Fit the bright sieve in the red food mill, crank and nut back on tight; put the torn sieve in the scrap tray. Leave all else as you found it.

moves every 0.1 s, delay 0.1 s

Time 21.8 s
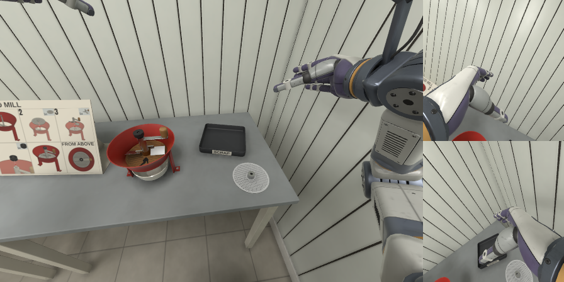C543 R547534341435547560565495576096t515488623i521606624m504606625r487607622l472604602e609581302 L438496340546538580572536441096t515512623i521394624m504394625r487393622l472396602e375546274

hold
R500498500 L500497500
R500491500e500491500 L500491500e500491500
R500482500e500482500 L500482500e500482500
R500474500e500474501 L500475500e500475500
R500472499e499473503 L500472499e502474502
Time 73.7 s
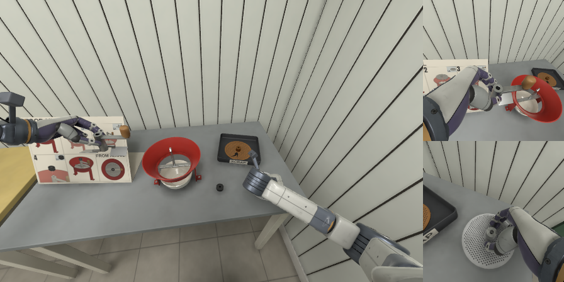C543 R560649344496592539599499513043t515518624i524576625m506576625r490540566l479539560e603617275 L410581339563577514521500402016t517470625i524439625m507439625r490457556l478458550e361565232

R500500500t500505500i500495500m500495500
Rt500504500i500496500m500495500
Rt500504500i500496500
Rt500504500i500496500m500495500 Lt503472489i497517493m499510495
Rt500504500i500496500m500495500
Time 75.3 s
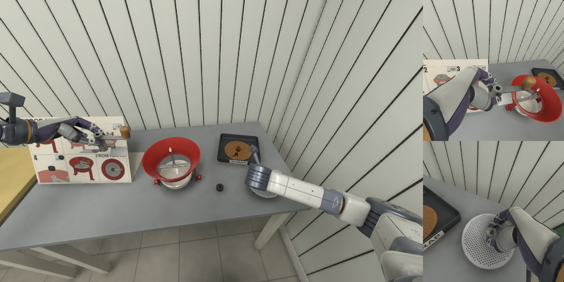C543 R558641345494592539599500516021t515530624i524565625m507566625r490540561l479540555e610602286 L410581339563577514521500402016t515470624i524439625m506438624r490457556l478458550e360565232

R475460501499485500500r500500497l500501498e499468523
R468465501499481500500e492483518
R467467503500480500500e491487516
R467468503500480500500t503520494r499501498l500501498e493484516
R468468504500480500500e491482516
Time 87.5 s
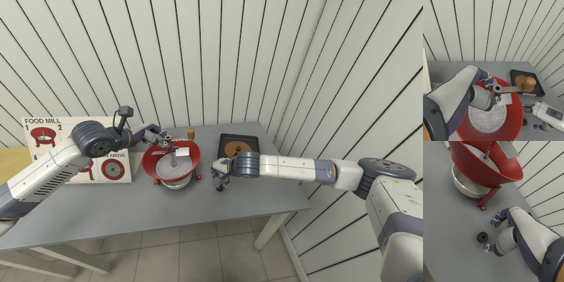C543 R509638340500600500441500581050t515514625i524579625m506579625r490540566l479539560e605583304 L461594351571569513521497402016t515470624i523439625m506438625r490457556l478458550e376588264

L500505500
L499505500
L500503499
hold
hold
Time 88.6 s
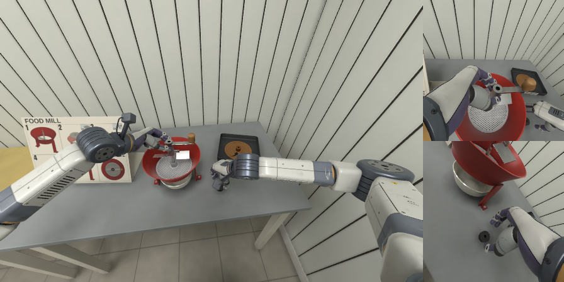C543 R509641340500600500441500581050t515514625i524579625m506579625r490540566l479539560e605584303 L460599351571569513521497402017t515470624i523439625m506438625r490457556l478458550e376589262

R501522498e498506498 L500524500
R500519500 L500520500
R500513500 L500515499
L500511500
L500506500
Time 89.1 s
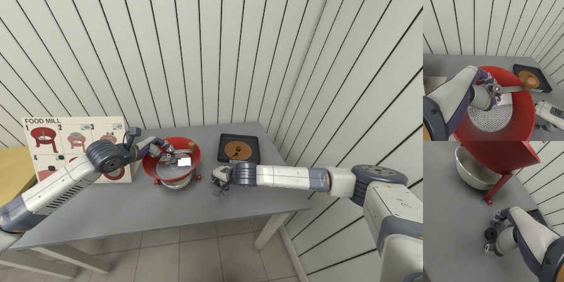C543 R509650340500600500441500581050t515514625i524579625m506579625r490540566l479539560e605587302 L460609351571569513521497402016t514470624i523439625m506438625r490457556l478458550e377593259

hold
R500500500
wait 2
Rt500505500i500495500m500495500 L501501500t503483495i499510497m500507498
Lt500497500i500502500m500501500
Rt500505500i500495500m500495500 Lt500502500i500498500m500498500
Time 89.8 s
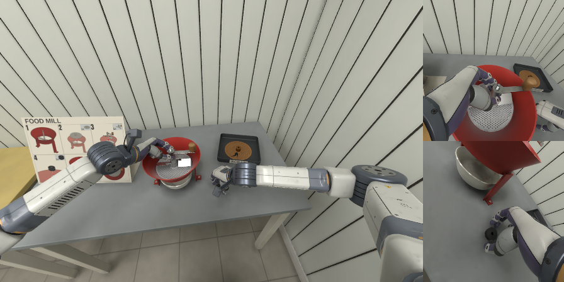C543 R509650340500600500441500581046t515517625i524577625m506577625r490540566l479539560e605588302 L460610351571569514521497402017t515470624i524439626m506438625r490457556l478458550e377594259

Rt500504500i500495500m500495500 Lt500503500i499496500m500496500
Rt500504500i500495500m500495500 Lt500507499i500492499m500492499r500501501l500501501
Rt500504500i500495500m500495500 L500500500t501518499i500480499m500479499r500503503l501503503
Rt500504500i500495500m500495500 Lt501515500i500483500m500484500r500502506l500501504
Rt500505500i500495500m500495500 Li500489500m500491501r500501504l501501506
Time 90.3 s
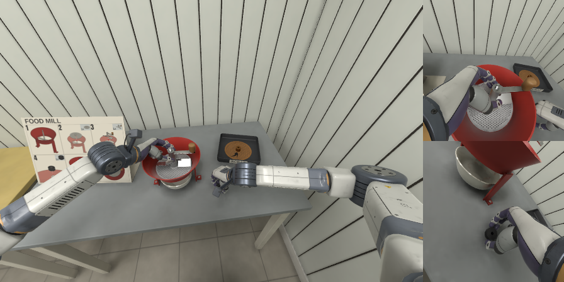C543 R509650340500600500441500581032t515523625i524569625m506569625r490540566l479539560e604588302 L461611351572569513521497402045t515483624i524424625m506422625r490459558l478460552e377594259

Rt499500500i500495500m500495500 Lr500500503l501501505
Rt500504499i500498499m500499499 Lr500500502l501501504
Rt501511497i499497498m500497498r500501498l500501498 Lt500499500r500500502l500500502
Rt502517496i499495499m500496498r500500497l501500497 Lr500500502l500500502
Ri499494498m500494498r500500497l501501497 Lr500500502
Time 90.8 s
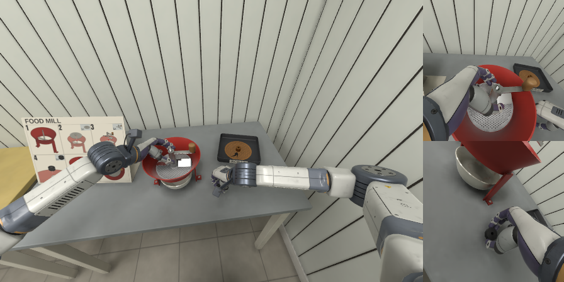C543 R509650340500600500441500581028t515524624i524567625m506567625r490541565l478539558e604588302 L460610351572569513521497402056t515489624i523418625m506418626r490460563l479461559e377594259

Rt501514497i499492499r500500497l501501497 Lr500500502
Ri499492498m499493498r500500497 Lr500500502
Rr500500497l500500498
Rr500500497l500500498
hold
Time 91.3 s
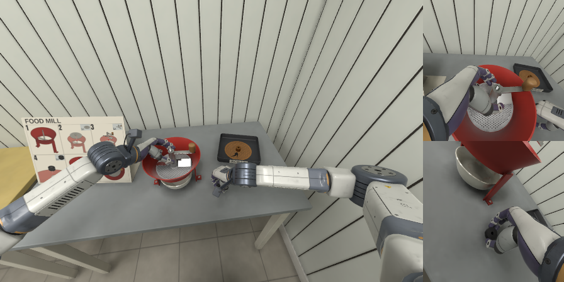C543 R509650340500600500441500581027t516525624i524567625m506567625r490540560l479540554e604588302 L460610351572569513521497402055t515488624i523418625m506418626r490460566l479461560e377594259

Rt500514497r500501497l500501498 L497497499
L491491498
L482483497
Rr499501499l500501499 L471473495
L461467492
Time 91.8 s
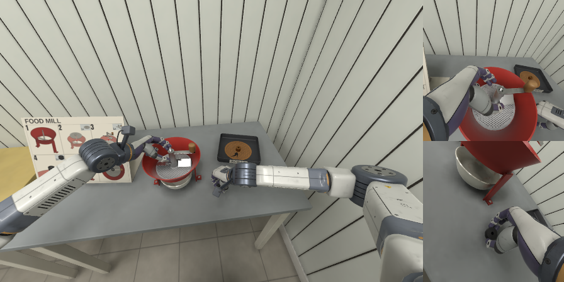C543 R509650340500600500441500581027t515525624i524567625m506567625r490541557l479541552e604588302 L456606350572569514521497402055t515488624i523418625m506418626r490460566l479461560e375591257

L454466490
R500497499r500501499l500500499 L450469489
R500489500 L447474489
R500477500500499500500 L444478488
R500463500500496500500 L443480488
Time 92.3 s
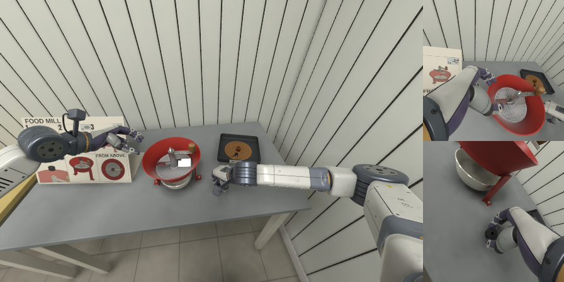C543 R509647340500600500441500581027t515525624i524567625m506567625r490542556l478542551e605587302 L432591345571569514521497402055t515488624i523418625m506418626r490460566l479461560e365577245

R500454500500493500500 L444481488
R500447500499488500500 L447481488
R500445500499484500500e509466505 L453483489
R500443501500482500500e509464504 L464487492
R499444500500482500500 L477492495
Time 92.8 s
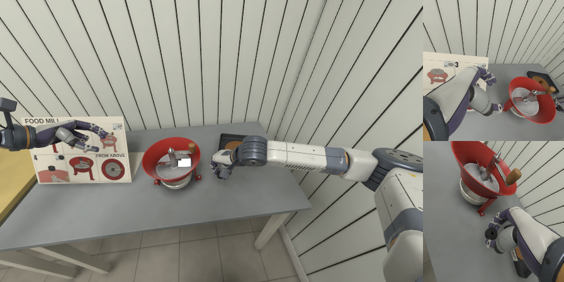C543 R510623340500600500428500569027t515525624i524567625m506567625r490543556l478542551e608575305 L407582339572569514521497402055t515488624i523418625m506418626r490460566l479461560e360565230

R496445501499481500500 L489496498
R491449503499481500500
R482453505500481500500
R472461507500481500500
R461471509499482500500 L500501500
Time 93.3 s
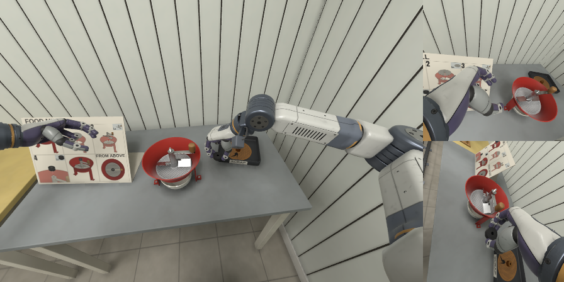C543 R504598341500600501410500543027t515525624i524567625m506567625r490543556l478542551e606562309 L403581338572569513521497402055t515488624i523418625m506418626r490460566l479461560e360563227

R452480511499482500500
R447489513500484500500e448495526
R446495513500486500500e448494522
R446497513500486500500 Le500499500
R448498512501487500500
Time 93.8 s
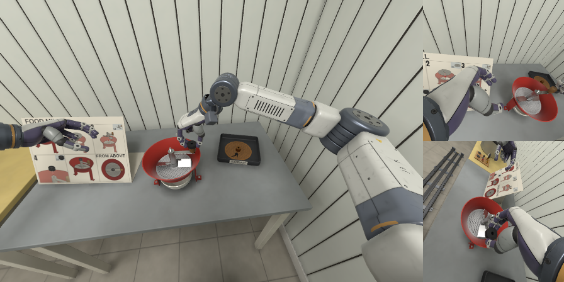C543 R480590346500600499401501516027t515525624i524567625m506567625r490543556l478542551e584558321 L403581338572569513521497402055t515488624i523418625m506418626r490460566l479461560e360563227

R450500512501487501500
R459507510501490501500
R475513506500494501500
R490514503
R499509501
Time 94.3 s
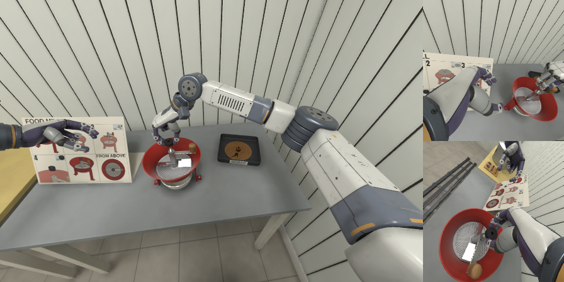C543 R461594351500600499400500499027t515525624i524567625m506567625r490543556l478542551e561560325 L403581338572569513521497402055t515488624i523418625m506418626r490460566l479461560e360563227

R501503500501500500500
hold
hold
hold
hold
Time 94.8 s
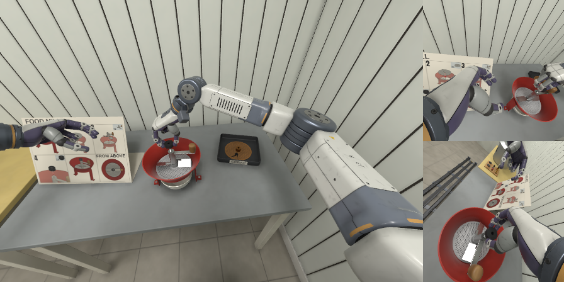C543 R461595351500600500400500498027t515525624i524567625m506567625r490543556l478542551e560561325 L403581338572569513521497402055t515488624i523418625m506418626r490460566l479461560e360563227

R501501500
R501504499
R501506499
R500507500
R500506500
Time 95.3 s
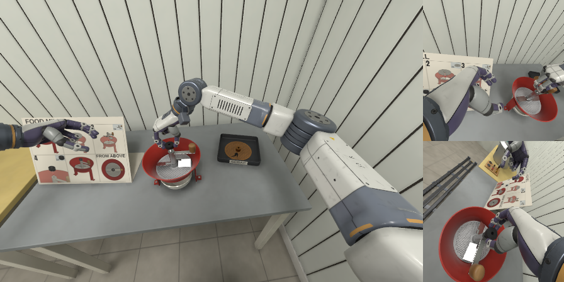C543 R461597351500600500400500498027t515525624i524567625m506567625r490543556l478542551e561562325 L403581338572569513521497402055t515488624i523418625m506418626r490460566l479461560e360563227

R500506500
R500506500
R500506500
R500504500
hold
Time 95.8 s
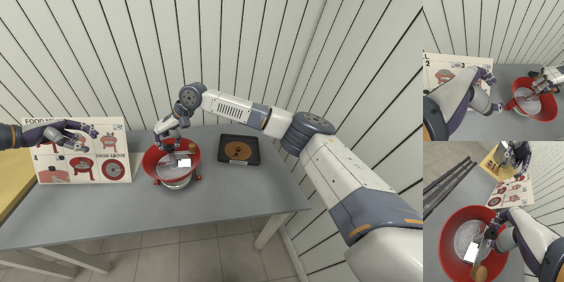C543 R461600351500600500400500499027t515525624i524567625m506567625r490543556l478542551e561563325 L403581338572569513521497402055t515488624i523418625m506418626r490460566l479461560e360563227

hold
R500501500500514500500
R500500500500529500500
R501500500500538500500
R501500500500539500500
R500500500500539500500e498484501
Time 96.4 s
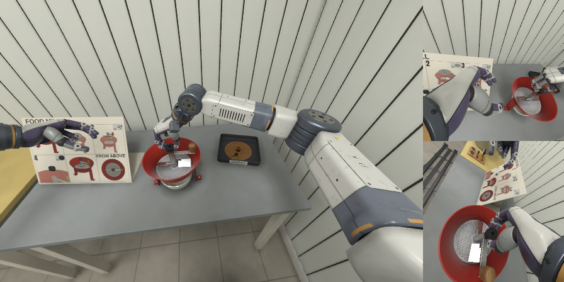C543 R461600351500600500404500528027t514525624i524567625m506567625r490543556l478542551e564561325 L403581338572569513521497402055t515488624i523418625m506418626r490460566l479461560e360563227

R500500500500536500500
R500500500500524500500
R501500500500511500500
R501500500
hold
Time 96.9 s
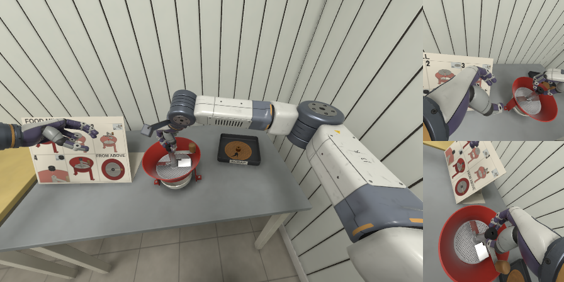C543 R461599351500600500428500569027t514526624i524567625m506567625r490543556l478542551e562556325 L403581338572569513521497402055t515488624i523418625m506418626r490460566l479461560e360563227

hold
R500500501t501507499i499496499m501496499
R499499502t500499500i500499500m500499500
Rt500498500i500502500m500502500
R499499502t500497500i500505500m499505500
Rt500491500i500511500m500511500r500499502l500499501
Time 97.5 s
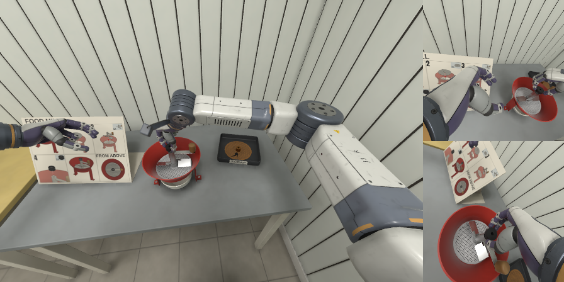C543 R461599351500600500428500569030t514523625i524567625m506567625r490543556l478542551e561556325 L403581338572569513521497402055t515488624i523418625m506418626r490460566l479461560e360563227

R498500502t500483499i500517500m500516500r500497503l501497503
R497500501t500486499i500513500r500498506l500499504
R497500501t501493500r500499504l501499503
R498500501r500500503l501500506
R498500502t500501500r500500502
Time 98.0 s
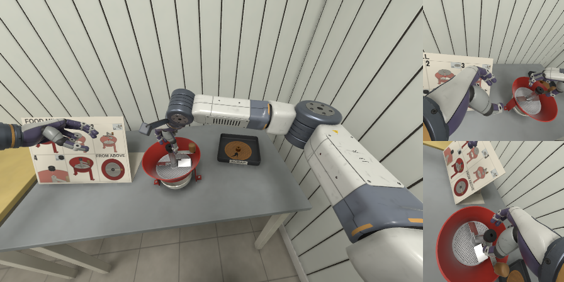C543 R460599352500600500428500569063t515507624i524585625m506584625r490540561l478540554e561556325 L403581338572569513521497402055t515488624i523418625m506418626r490460566l479461560e360563227

R498500503t500501500r500500502
R498500503m501500500r500500502
R498500502r500500502
R498500502r500500502
R497500502r500500502
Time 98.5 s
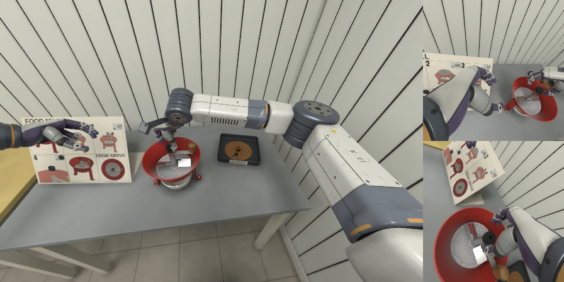C543 R459599353500600500428500569062t515508624i524585625m506585625r490540564l479540559e559556325 L403581338572569513521497402055t515488624i523418625m506418626r490460566l479461560e360563227

R496500503
R489500501
R482500501
R478500504
R479500511t502507501
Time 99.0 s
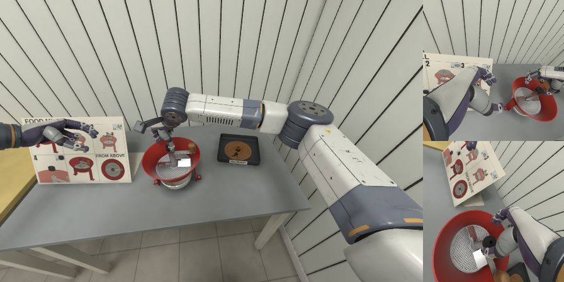C543 R455599354500600500428500569068t513502624i524585625m507585625r490540566l479540559e555556326 L403581338571569513521497402055t515488624i523418625m506418626r490460566l479461560e360563227

R486501520t500511501
R497501527t497513500
R513501524t494511500e506499501
R526501516t491508499e521499502 Le500499500
R527501499t493502499e526500501
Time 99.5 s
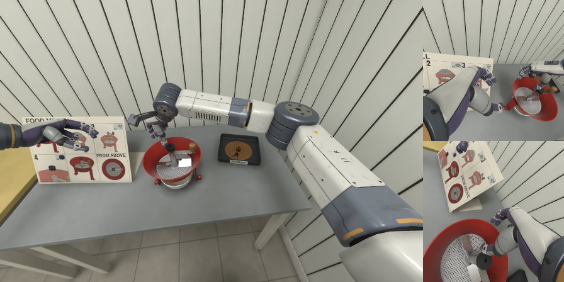C543 R451599362500600500428500570058t519513624i524585625m507585625r490540566l479540559e550556325 L403581338572568513521497402055t515488624i523418625m506418626r490460566l479461560e361563228

R520500485t495497500e525499500
R507501478t499495500
R496501478t502492501
R486500483t506492501
R480500489t510495501
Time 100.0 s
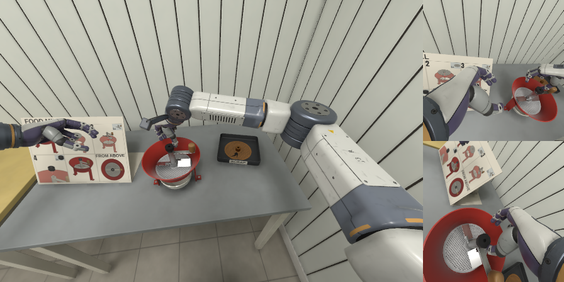C543 R458599357500600500428500569059t506511623i524585625m507585625r490540566l479540559e558556325 L403581338572569513521497402055t515488624i523418625m506418626r490460566l479461560e360563227

R477500499t513501501
R478500508t512507501
R485500520t508511501
R496501527t502512500
R512500524t498511500
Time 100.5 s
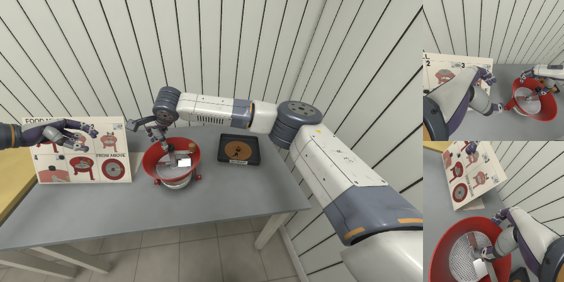C543 R450599357500600500428500569068t522502624i524585625m507585625r490540566l479540559e550556326 L403581338572569513521497402055t515488624i523418625m506418626r490460566l479461560e360563228

R524500515t495507500
R526501498t493501500e525500501
R521502485t491495501e525499500
R510502477t492488501e515498500
R498502476t498483501
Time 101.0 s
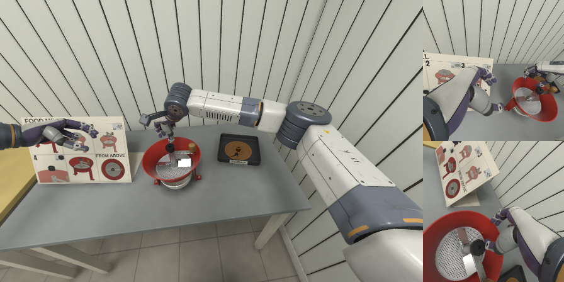C543 R458599361500600500428500570047t515523623i524585625m507585625r490540566l479540559e557556325 L403581338572569513521497402055t515488624i523418625m506418626r490460566l479461560e360563227

R486501480t503484500
R479500488t508489500
R477500499t510496501
R479500509t510503501
R486501520t506507501
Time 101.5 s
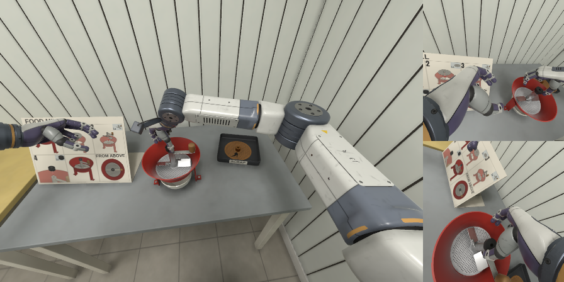C543 R453600354500600500428500569072t513498624i524585625m507585625r490540566l479540559e553556326 L403581338571569513521497402055t515488624i523418625m506418626r490460566l479461560e360563228

R496501526t501511500
R511500524t496512500
R524500516t494511500
R528501502t491505500e526499501
R524502488t489496501e526499500
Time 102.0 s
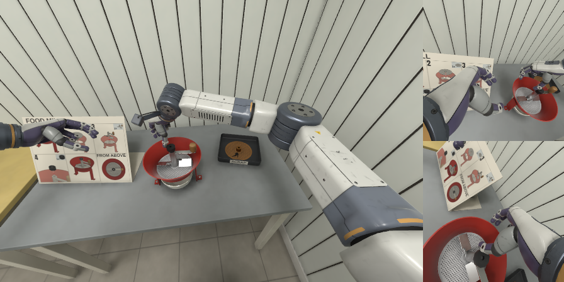C543 R453599362500600500428500570054t527516623i524585625m507585625r490540566l479540559e552557326 L403581338572568513521497402055t515488624i523418625m506418626r490460566l479461560e361563228

R512503478t487487501e515499500
R499503475t490479502e503500500
R486502478t497478501
R478501486t505484501
R477500498t509493501
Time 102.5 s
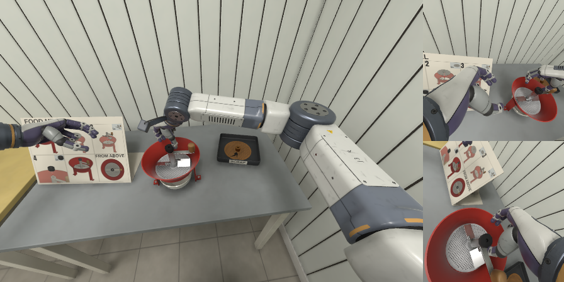C543 R457600355500600500428500569063t504507623i524585625m507585625r490540566l479540559e556556326 L403581338571569513521497402055t515488624i523418625m506418626r490460566l479461560e359563227

R479500509t511500501
R487501520t509507501
R496501527t504512501
R512501525t498513500
R524501517t493512500
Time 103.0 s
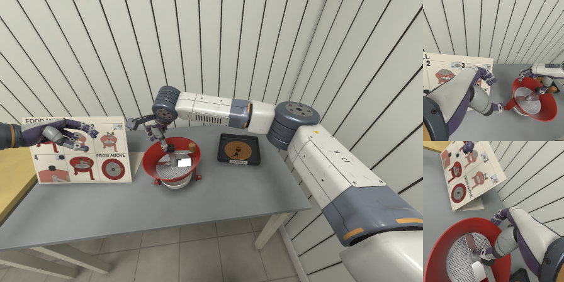C543 R450600359500600500428500569071t525499624i524585625m507585625r490540566l479540559e549557326 L403581338572569514521497402055t515488624i523418625m506418626r490460566l479461560e360563228

R529502503t489508500e527498501
R526503490t486497501
R514503478t485488501
R502502474t488478502
R498502476t496478501
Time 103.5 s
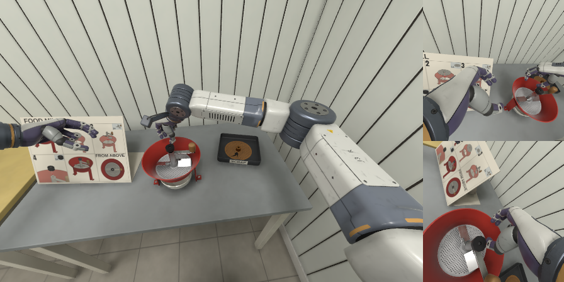C543 R459599359500600500429500570045t512525623i524585625m507585625r490540566l479540559e558556325 L403581338572569513521497402055t515488624i523418625m506418626r490460566l479461560e360563227

R502502481t503474501
R507502483t511470502
R509500489t510489500
Rt506504501
Rt504509501
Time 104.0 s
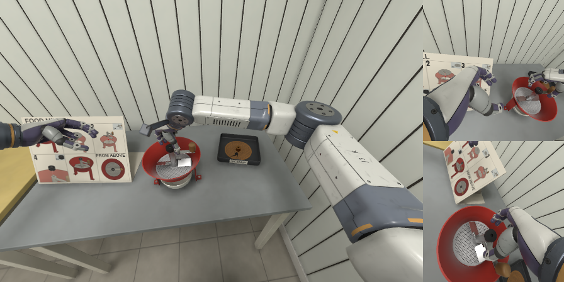C543 R461599352500600500428500569072t511498623i524585625m507585625r490540566l479540559e561556326 L403580338572569514521497402055t515488624i523418625m506418626r490460566l479461560e360563228

Rt502508501
hold
R500499499t500502500
hold
R500500500500497500500t500505500i500495500m500495500
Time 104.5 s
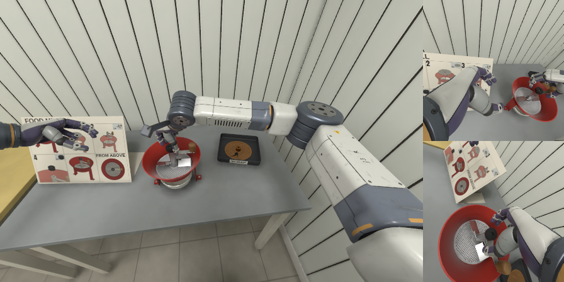C543 R461600351500600500428500569063t515507624i524585625m507585625r490540566l479540559e562556325 L403580338572569513521497402055t515488624i523418625m506418626r490460566l479461560e360563228

R500500500500482500500t500510500e507498499 Le500499500
R501500500500466500500t500505500i500495500m500495500
R501500501500467501500t500504500i500495500m500495500
R500500501500482501500t500503500i500495500m500495500
Rt500504500i499498500m500498500r500500499e501497500
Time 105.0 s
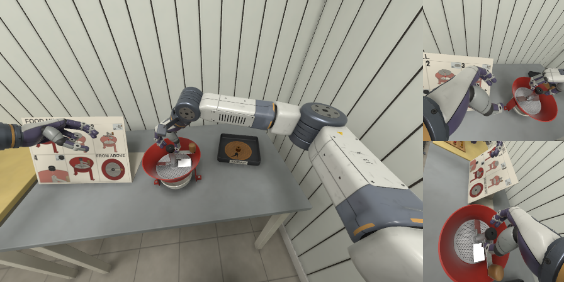C543 R461600351500600500409500542050t515515624i524579625m507579625r490540566l479540559e564558325 L403581338572569513521497402055t515488624i523418625m506418626r490460566l479461560e360563227

Ri500498500m500498500r500501500
Rt500504499i500497499m500497499r500500499
Rt500500499i500499500m500499500r500500501
Rt500504500i500495500m500495500
hold
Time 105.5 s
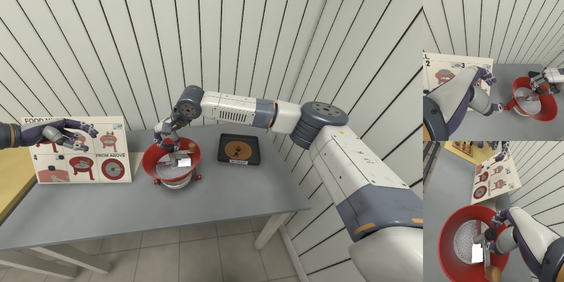C543 R461600351500600500407500538040t515520624i524574625m507574625r490540566l479540559e564556325 L403580338572569513521497402055t515488624i523418625m506418626r490460566l479461560e360563228

Ri500495500m500495500
Rt500503500i500495500m500495500
Rt500504500i500495500m500495500
Ri500495500m500495500
Rt500507499i499496499m499496499r500500499
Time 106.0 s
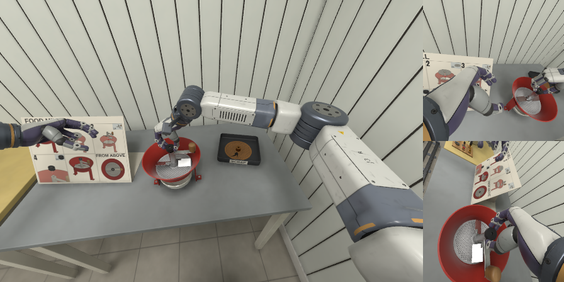C543 R461600351500600500407500538029t515523624i524568626m507567626r490540566l479540559e564556325 L403580338572569513521497402055t515488624i523418625m506418626r490460566l479461560e360563227

Rt502523493i498489496m499489495r500500497l500500498
Rt504537485i497482494m499483492
Rt505540482i498481493m499482491r500500497l500500497
R500500500500502500500t505540482i497479493m499480491r500500497
R500500501500509500500t505539483r500500497l501501498
R500500501500514500500r500500497l501501498
R500500501500514500500r500500497l500501498
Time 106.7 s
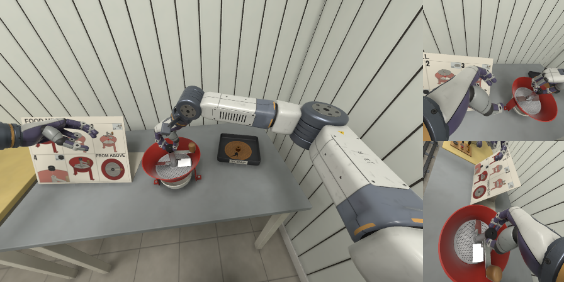C543 R461600351500600500409500541025t513526624i523566625m505566625r490540562l479540556e564556325 L403580338572569513521497402055t515488624i523418625m506418626r490460566l479461560e360563227

R500500501500499500500t509539483l500500498
Rt511540482r500501497l500500498
hold
Rl500501498
hold
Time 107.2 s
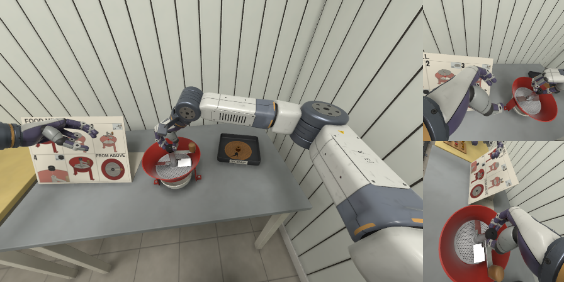C543 R461600351499600500411500545025t512526624i523565625m505566625r490541557l479541552e564556325 L403580338572569513521497402055t515488624i523418625m506418626r490460566l479461560e360563227

Rr499501499
R500500501500507500500
R500500501500514500500
R500500501500519500500t511540482r500502499
R500500501500520500500
R500500501500515500500
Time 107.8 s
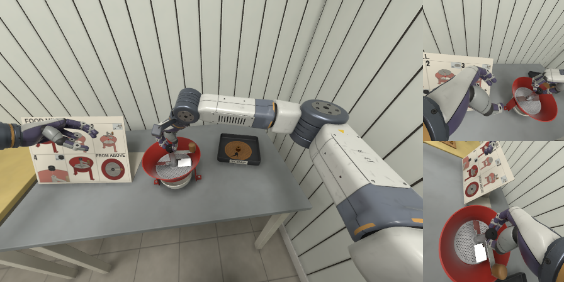C543 R461600351499600500418500557025t511526624i523565625m505566625r490542556l478542551e564555325 L403580338572569513521497402055t515488624i523418625m506418626r490460566l479461560e360563228

hold
hold
hold
R501500500500508500500t514540481
R501500500500513500500
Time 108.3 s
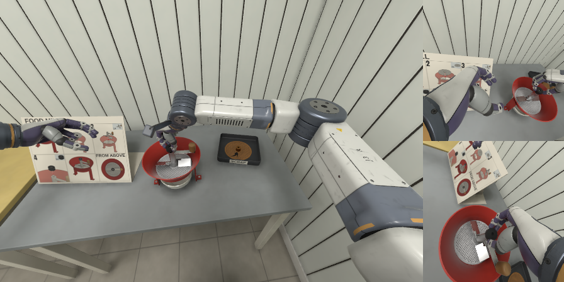C543 R461600351499600500426499567025t510526624i523565625m505566625r490543556l478542551e562554325 L403580338572569513521497402055t515488624i523418625m506418626r490460566l479461560e360563227

R500500500500512500500
hold
R501500501
hold
hold
R502500501500506499500e497494500
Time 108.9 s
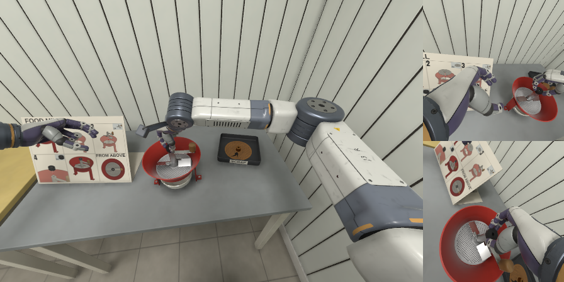C543 R461600351499600500434499575025t514526624i523564625m505567625r490543556l478542551e561554325 L403581338572569513521497402055t515488624i523418625m506418626r490460566l479461560e360563228

R502500501500510499500
R502500501500509499500
R502500502500505500500t511539482m500477489
hold
hold
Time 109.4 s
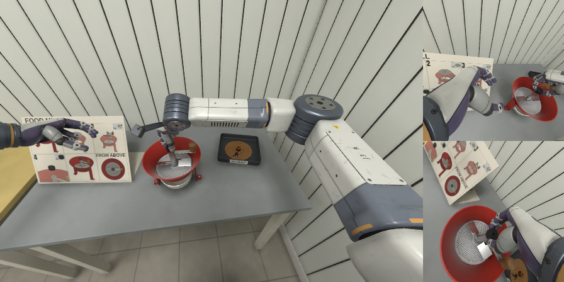C543 R461600351499600500441500581024t513527624i523564625m506567625r490543556l478542551e560552326 L403580338572568513521497402055t515488624i523418625m506418626r490460566l479461560e360563228

hold
R500500500500500500500
hold
hold
hold
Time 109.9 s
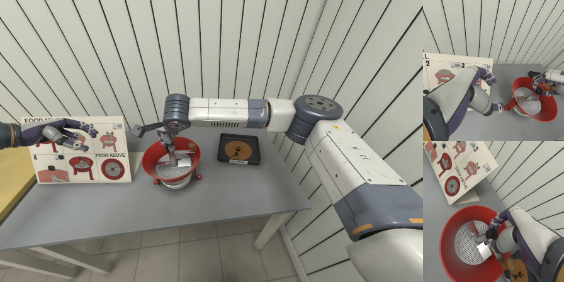C543 R460600351499600500440499580025t514526624i523564625m508567625r490543556l478542551e559552325 L403580338572569513521497402055t515488624i523418625m506418626r490460566l479461560e360563227

R500500500500500500500
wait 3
Rt509529489i498487495m497483493
R501500501500502500500t503509498i499496499m499495498
R502500501500503499500t500499500i500501500m501501500
Rt500497500i500504500m501503500
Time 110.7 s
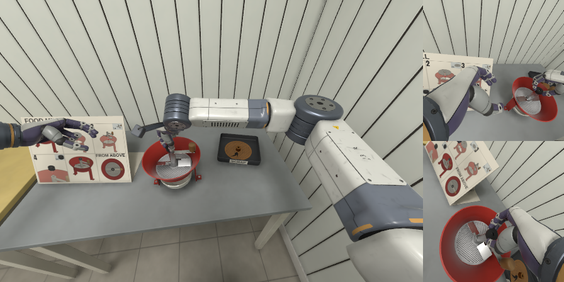C543 R460600351499600500440499580026t514526624i524564625m507568626r490543556l478542551e560552325 L403580338572569513521497402055t515488624i523418625m506418626r490460566l479461560e360563227

Rt501495500i500505500m501505500
R501500501499501500500t502483500i500518500m499517499r500499502l500498504
R500500500i500519500r500498506l500499503
Rt501490500i500512500m498509500r500498504l501498506
Rr500499506l501499504
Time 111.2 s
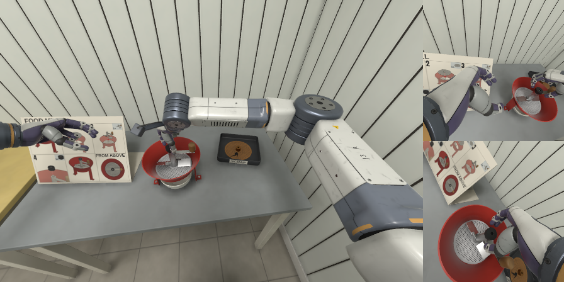C543 R461599351500600500442500582056t515511624i524581626m508583625r490542558l478540554e559552325 L403580338572569513521497402055t515488624i523418625m506418626r490460566l479461560e360563227

Rr500499505l501499504
Rt500501500l500500502
Rr500500502l500500502
Rr500500501l500500501
hold
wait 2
